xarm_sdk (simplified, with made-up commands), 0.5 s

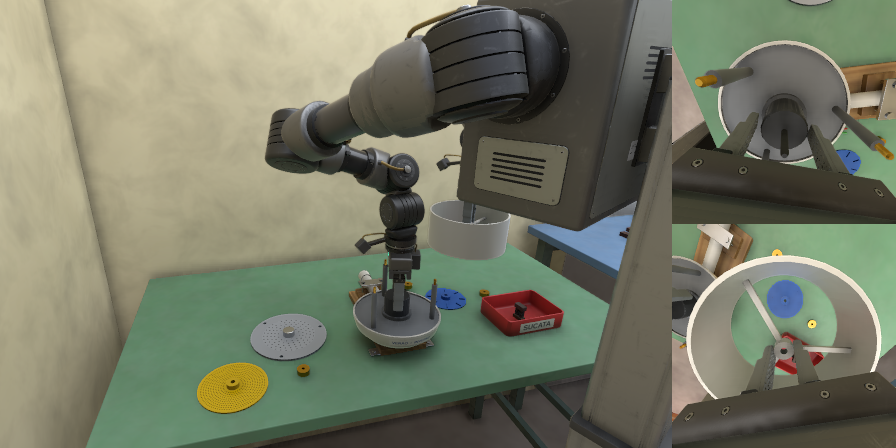R 336 -186 245, 0 0 -100, 36 -93 0, 25. L 342 57 115, 0 -1 -100, 71 -70 0, 68. Base. Camera -210 676 596, 73 -58 -35, -62 -78 0
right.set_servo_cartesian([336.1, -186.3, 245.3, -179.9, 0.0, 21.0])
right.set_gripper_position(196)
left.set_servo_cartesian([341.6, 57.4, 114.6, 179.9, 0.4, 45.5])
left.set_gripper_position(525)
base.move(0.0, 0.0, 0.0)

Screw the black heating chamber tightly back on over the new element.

right.set_servo_cartesian([336.1, -186.1, 245.7, -180.2, 0.0, 21.2])
right.set_gripper_position(0)
left.set_servo_cartesian([341.7, 56.8, 114.3, 179.6, 0.0, 17.7])
left.set_gripper_position(360)
base.move(0.1, 0.0, 0.0)
